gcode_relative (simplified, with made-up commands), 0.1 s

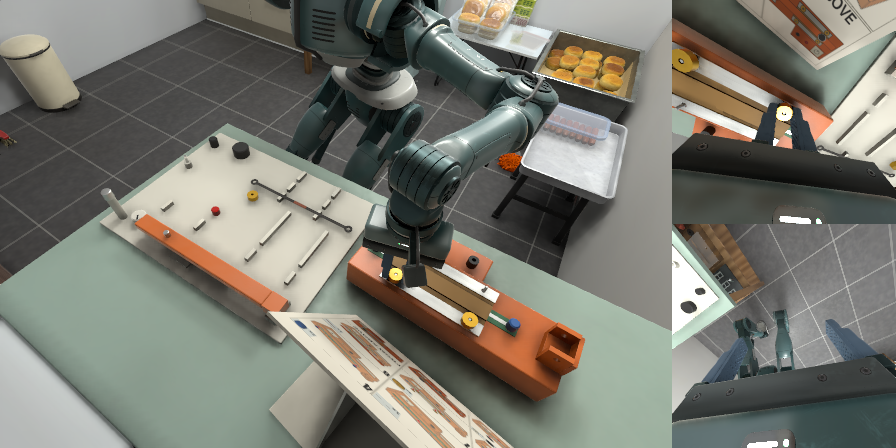R 357 -214 268, 0 0 -100, 0 -100 0, 110. L 389 576 83, 0 1 -100, 52 -86 -1, 20. Base. Camera 649 726 561, -41 -46 -79, -77 64 2

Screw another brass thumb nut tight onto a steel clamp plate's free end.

T2 G91 G1 X0.0 Y0.1 Z0.0 A-0.3 B0.1 C11.8 S31.3
